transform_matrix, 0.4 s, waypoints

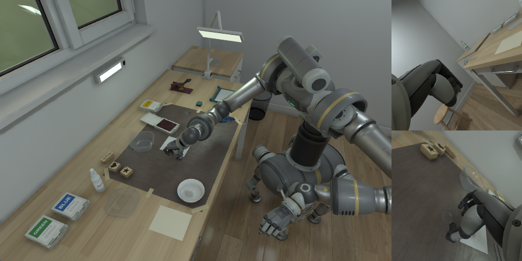R 793 -132 27, 0 0 -100, 60 -80 0, 24, tips 14 14 90, 13 65 92, 5 36 63, -8 34 56, -18 33 50. L 643 366 96, 51 11 -85, -84 -14 -53, 0, tips 18 -37 67, 15 -40 104, 5 -36 62, -8 -33 56, -19 -32 50. Camera 987 614 874, -29 -69 -66, -92 39 0
right matrix: 0.802 0.598 -0.002 0.793 0.598 -0.802 0.003 -0.132 0.000 -0.004 -1.000 0.027; gripper: 0.024; thumb: 0.014 0.014 0.090; index: 0.013 0.065 0.092; middle: 0.005 0.036 0.063; ring: -0.008 0.034 0.056; little: -0.018 0.033 0.050
left matrix: 0.183 -0.838 0.514 0.643 -0.983 -0.145 0.114 0.366 -0.021 -0.526 -0.850 0.096; gripper: 0.000; thumb: 0.018 -0.037 0.067; index: 0.015 -0.040 0.104; middle: 0.005 -0.036 0.062; ring: -0.008 -0.033 0.056; little: -0.019 -0.032 0.050

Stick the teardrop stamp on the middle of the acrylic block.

right matrix: 0.824 0.566 0.007 0.794 0.566 -0.824 -0.008 -0.131 0.002 0.010 -1.000 0.005; gripper: 0.025; thumb: 0.014 0.013 0.091; little: -0.017 0.033 0.050
left thumb: 0.017 -0.038 0.067; index: 0.014 -0.040 0.105
